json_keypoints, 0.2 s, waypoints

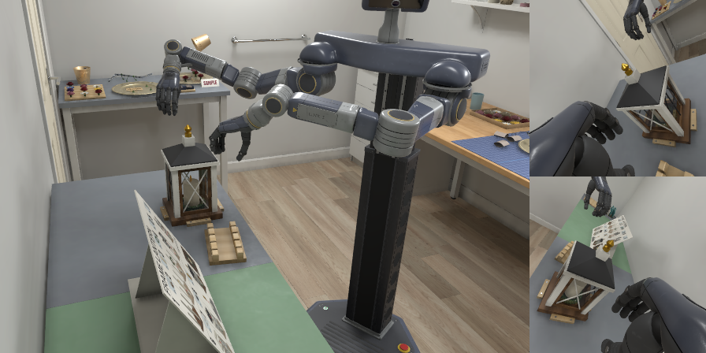R 319 -649 1138, 16 13 -98, 75 62 20, 38, tips 15 20 125, 21 73 125, 4 73 125, -12 74 122, -27 76 109. L 472 -235 1137, 4 -20 -98, -17 96 -21, 44, tips 15 -17 124, 21 -77 125, 4 -76 125, -13 -77 121, -28 -79 109. Base. Camera 1397 621 1647, -71 -56 -42, -63 78 2
{"right": {"points": [300.2, -664.6, 1255.4, 297.0, -667.3, 1132.0, 341.1, -630.8, 1143.8], "thumb": [15.1, 19.8, 124.6], "index": [21.2, 73.0, 125.3], "middle": [3.8, 73.4, 125.0], "ring": [-12.4, 74.3, 121.9], "little": [-27.5, 75.8, 109.4]}, "left": {"points": [467.7, -210.7, 1254.6, 466.9, -203.8, 1130.6, 477.5, -266.0, 1143.8], "thumb": [14.8, -17.0, 123.7], "index": [21.1, -76.6, 125.1], "middle": [4.1, -76.4, 125.0], "ring": [-12.6, -77.2, 121.2], "little": [-27.8, -79.0, 109.1]}, "base": [0.0, 0.0, 0.000]}

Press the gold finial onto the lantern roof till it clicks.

{"done": true}
